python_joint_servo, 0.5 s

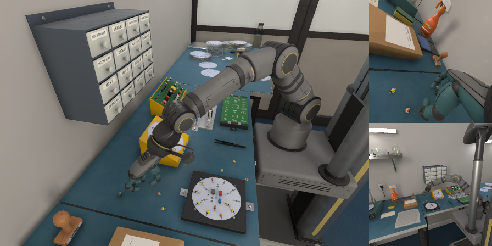R joints -38 37 5 76 -8 30 7, 498 395 35, -1 0 -100, 78 63 -1, 14, tips 14 20 90, 14 59 91, 5 36 62. Torso joints 367. Base. Camera 325 704 488, 18 -80 -58, -97 -22 1
arm.servo_j([-0.655, 0.651, 0.089, 1.329, -0.135, 0.525, 0.128])
arm.gripper.move(0.014)
arm.move_thumb(0.014, 0.020, 0.090)
arm.move_index(0.014, 0.059, 0.091)
arm.move_middle(0.005, 0.036, 0.062)
torso.move(0.367)
base.move(0.000, 0.000, 0.000)

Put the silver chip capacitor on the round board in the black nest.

arm.servo_j([-0.588, 1.005, 0.138, 0.790, -0.113, 0.698, -0.008])
arm.move_index(0.014, 0.059, 0.092)
arm.move_middle(0.005, 0.036, 0.063)
